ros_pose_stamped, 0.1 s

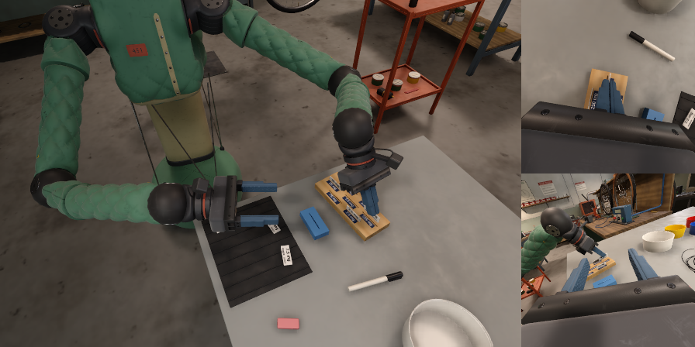R 910 223 172, 26 97 -5, 97 -26 0, 70. L 921 468 59, 52 15 -84, 27 -96 0, 0. Camera 1269 131 691, -64 13 -75, 26 96 -5
right_pose: {position: {x: 0.9096, y: 0.2233, z: 0.1721}, orientation: {x: -0.575, y: -0.441, z: -0.546, w: 0.421}}
right_gripper: {position: 0.0701}
left_pose: {position: {x: 0.9211, y: 0.4685, z: 0.0593}, orientation: {x: -0.950, y: -0.130, z: -0.281, w: 0.039}}
left_gripper: {position: 0.0002}

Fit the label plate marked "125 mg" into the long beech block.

right_pose: {position: {x: 0.9096, y: 0.2235, z: 0.1721}, orientation: {x: -0.575, y: -0.441, z: -0.546, w: 0.421}}
left_pose: {position: {x: 0.9222, y: 0.4694, z: 0.0571}, orientation: {x: -0.950, y: -0.130, z: -0.281, w: 0.039}}
left_gripper: {position: 0.0001}
